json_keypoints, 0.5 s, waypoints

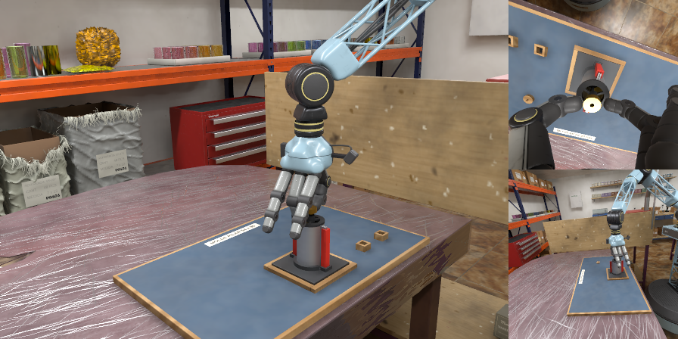R 703 206 151, 0 -1 -100, -14 99 -1, 33, tips 0 -30 158, 30 124 157, 0 27 160, -30 124 157. Base. Camera 200 962 523, 63 -72 -29, -76 -65 -3
{"arm": {"points": [702.7, 207.7, 270.9, 706.9, 179.8, 151.2, 699.3, 232.6, 150.5], "thumb": [0.0, -29.6, 157.8], "index": [30.3, 124.3, 157.1], "middle": [0.0, 27.1, 159.9], "ring": [-30.3, 124.2, 157.1]}, "base": [0.0, 0.0, 0.000]}

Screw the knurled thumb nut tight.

{"arm": {"points": [699.7, 207.6, 270.4, 722.5, 194.9, 150.6, 679.1, 218.6, 150.1], "thumb": [0.0, -26.6, 157.8], "index": [30.3, 123.9, 157.4], "middle": [0.0, 24.1, 159.9], "ring": [-30.3, 123.8, 157.6]}, "base": [-0.2, 0.0, 0.000]}
